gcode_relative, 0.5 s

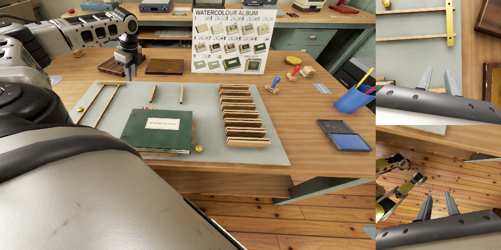R 310 -219 144, 0 0 -100, 86 -51 0, 30. L 374 583 97, -12 21 -97, 94 33 -4, 30. Base. Head 38 52. Camera 99 46 436, 49 38 -79, 62 -79 0

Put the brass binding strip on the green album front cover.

T2 G91 G1 X-33.2 Y106.4 Z-5.0 A3.5 B-0.1 C12.1 S30.1
